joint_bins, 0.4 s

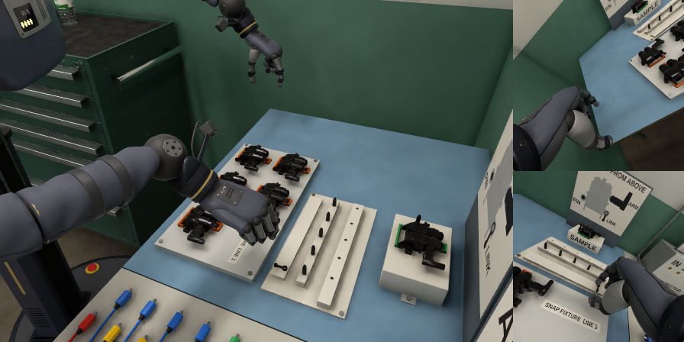R joints 27 50 -57 111 1 -66 94, 539 -245 58, 27 12 -95, 88 -43 20, 13, tips 15 27 125, 15 67 125, 7 44 74, -10 40 66, -22 39 59. L joints 86 63 -110 98 70 -31 22, 567 298 122, 1 0 -100, -91 42 -1, 45, tips 15 -6 124, 15 -87 125, 6 -44 74, -10 -40 66, -22 -39 60. Torso joints 770. Base. Camera 533 -740 552, 0 81 -59, 100 -1 -2

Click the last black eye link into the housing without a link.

126 132 132 103 129 158 125 35 128 128 128 128 128 128 128 128 128 128 128 128 128 128 128 128 128 128 128 128 128 128 118 128 128 128 128 128 128 128 128 128 128 128 128 128 128 128 128 128 128 128
